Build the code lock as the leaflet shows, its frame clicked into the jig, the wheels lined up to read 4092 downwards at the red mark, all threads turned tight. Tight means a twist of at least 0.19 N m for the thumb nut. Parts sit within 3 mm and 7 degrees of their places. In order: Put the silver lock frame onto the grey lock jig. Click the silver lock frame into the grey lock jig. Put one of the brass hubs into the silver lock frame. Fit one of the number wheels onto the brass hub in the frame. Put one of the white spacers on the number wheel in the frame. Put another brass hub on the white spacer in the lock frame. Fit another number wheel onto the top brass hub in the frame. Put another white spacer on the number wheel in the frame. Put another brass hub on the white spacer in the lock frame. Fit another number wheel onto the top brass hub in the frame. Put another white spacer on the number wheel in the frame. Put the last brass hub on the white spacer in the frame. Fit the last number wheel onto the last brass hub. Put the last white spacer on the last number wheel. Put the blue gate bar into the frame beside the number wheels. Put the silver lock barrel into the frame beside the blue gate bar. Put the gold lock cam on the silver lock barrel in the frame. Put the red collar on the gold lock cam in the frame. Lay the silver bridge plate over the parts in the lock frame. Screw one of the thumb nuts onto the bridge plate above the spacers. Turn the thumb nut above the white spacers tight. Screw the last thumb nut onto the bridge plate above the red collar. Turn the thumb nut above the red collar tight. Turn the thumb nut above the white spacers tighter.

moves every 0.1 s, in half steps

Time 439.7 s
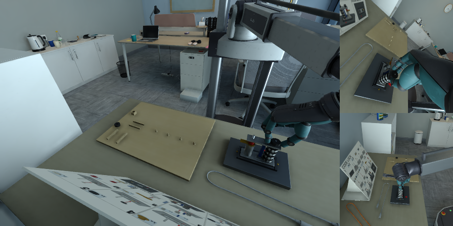C536 R570585326498600506421495562021t512529622i523566623m507564623r492528564l482530556e596533335

R500494500500450500500t502498499i500503500m500504500
R500488502500444500500t502498499i500501500
R498482502500442500500i500499500
R498484500498448500500m500501500r500500503l501500506
R498490500498468500500m500501500r499501509l500500505
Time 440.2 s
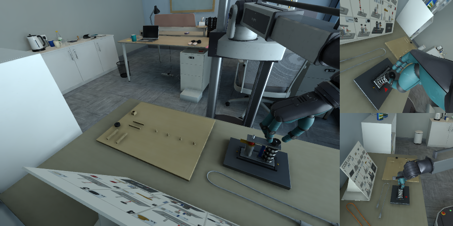C536 R570582326496600505401495512027t515526622i523568623m507568623r492528564l482530558e600531349

Ri500501500l500501509
Rl500501505
Rr500501503
R498498500t500498500i500502500m500502500r500501503l500501502
R494488502500498500500i500502500r500501503l500501502
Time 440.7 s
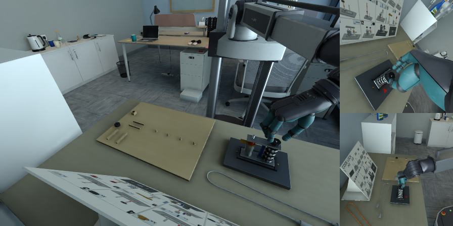C536 R570582326495600504400495507028t515526622i523569623m507569623r492530574l482531565e600530351

R483480507500496500500m500502500r500501503l500501502
R449488518500492498500r500501503l500501505
R416502531500484498500r500501502
R393510540500478498500
R381512545500478498500
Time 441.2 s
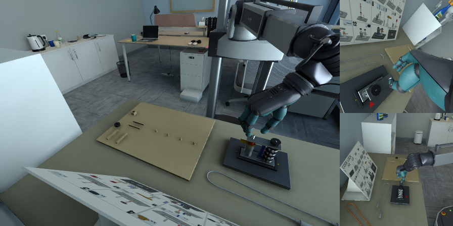C536 R554580332497600504400497495031t515524622i523571623m507571623r491531578l482532570e585528360

R379514547498478500500
R377514548498476500500
R377514548498476500500
R375512548500476500500
R375512548500476500500
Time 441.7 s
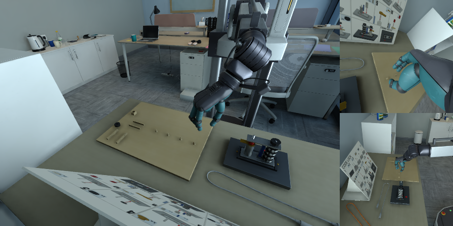C536 R521584345498600503404498473031t515524622i523571623m507571623r491532579l482532571e556531378

R377514546498476500500
R377514546498476500500
R375514548498476500500
R375514548498476500500
R379514545500478500500
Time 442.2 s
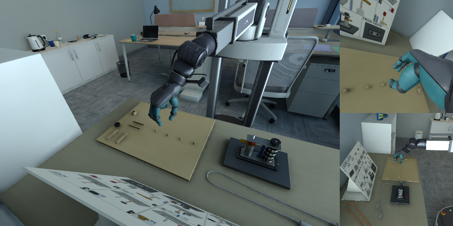C536 R488588357499600501412499452031t515524622i523571623m507571623r491532579l482532571e525534394

R377514546500478500500
R377514546498476500500
R377514548498476498500
R379514547500478498500
R383514545500478500500
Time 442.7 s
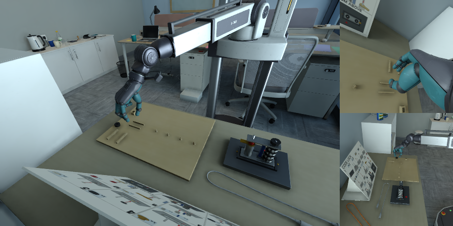C536 R455592370501600501425501433031t515524622i523571623m507571623r491532579l482532571e491537407

R393514540500480500500
R422522528500484500500
R453532516498490500500
R481536508
R492534503500500502500
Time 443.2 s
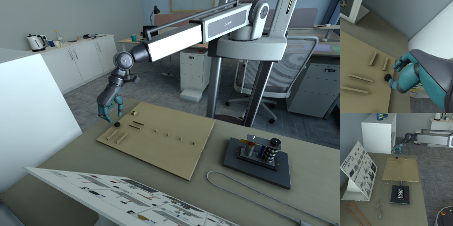C536 R436599377501600500434501425031t515524622i523571623m507571623r491532579l482532571e472544414

R498522500
hold
hold
hold
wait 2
R502500498
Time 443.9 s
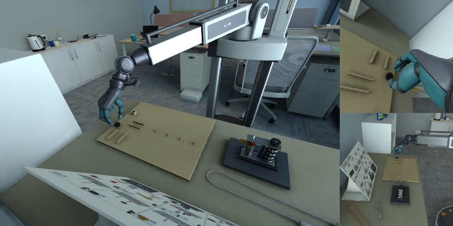C536 R436601377500600500434500425031t515524622i523571623m507571623r491532579l482532571e472546414

hold
hold
hold
R502510500
R502522500t500501500m500498500
R502528500t500504500i500497500m500495500
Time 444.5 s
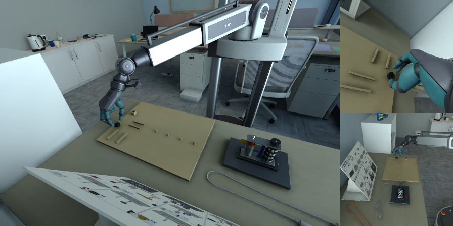C536 R437604377500600500434500425031t515524622i523571623m507571623r491532579l482532571e472548414

R502526500
R500516500t500504500m500495500
Rt500503500i500497500m500495500
Rt500503500m500495500
Rt500501500i500497500m500499500
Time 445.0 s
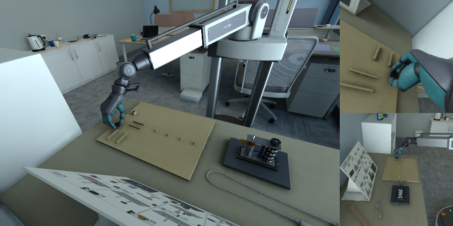C536 R437607377501600500434500425022t515529622i523567623m507564623r491532579l482532571e472551414

Rt500499500i500497500
Rm500501499
Ri500497500
Ri500497500
Ri500497500
